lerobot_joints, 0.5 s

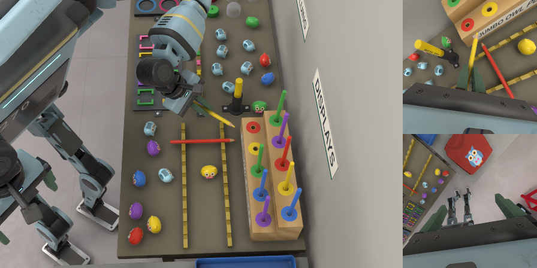R joints 132 49 -67 117 -61 115 -103, 370 -224 397, 0 0 -100, 0 -100 0, 110. L joints 102 61 -106 142 -147 98 77, 399 307 94, 49 35 -80, -3 -91 -42, 9. Torso joints 425. Camera 810 -339 1206, -29 44 -85, 83 56 0
{"right_j1.pos": 131.8, "right_j2.pos": 48.6, "right_j3.pos": -67.0, "right_j4.pos": 117.0, "right_j5.pos": -61.2, "right_j6.pos": 115.2, "right_j7.pos": -102.6, "right_grip.pos": 100, "left_j1.pos": 102.3, "left_j2.pos": 60.7, "left_j3.pos": -105.6, "left_j4.pos": 141.8, "left_j5.pos": -146.8, "left_j6.pos": 98.3, "left_j7.pos": 76.8, "left_grip.pos": 9, "t1.pos": 425.4}

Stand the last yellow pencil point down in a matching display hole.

{"right_j1.pos": 131.6, "right_j2.pos": 48.6, "right_j3.pos": -67.0, "right_j4.pos": 117.1, "right_j5.pos": -61.3, "right_j6.pos": 115.1, "right_j7.pos": -102.7, "right_grip.pos": 100, "left_j1.pos": 116.6, "left_j2.pos": 52.1, "left_j3.pos": -115.0, "left_j4.pos": 135.0, "left_j5.pos": -145.4, "left_j6.pos": 99.1, "left_j7.pos": 24.5, "left_grip.pos": 7, "t1.pos": 426.1}
